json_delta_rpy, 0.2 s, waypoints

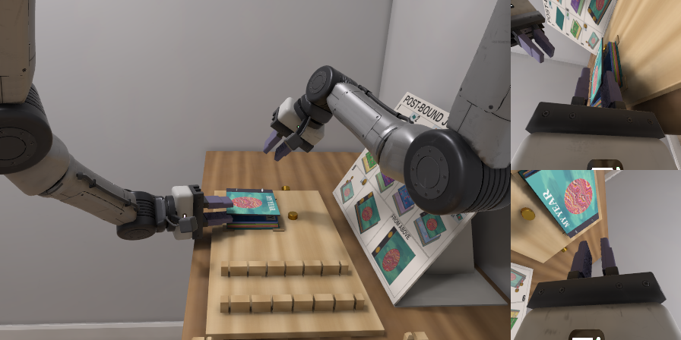R 472 -23 167, 34 54 -77, 0 82 58, 18. L 409 80 58, 26 -96 -6, -10 4 -99, 21. Base. Camera -343 84 452, 92 -8 -38, -7 -100 3

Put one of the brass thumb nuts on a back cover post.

{"right": {"position": {"x": 0.4, "y": -0.3, "z": 0.1}}, "left": {"position": {"x": -18.6, "y": 6.4, "z": 1.0}, "rotation": {"roll": -0.1, "pitch": 0.0, "yaw": -0.1}}}
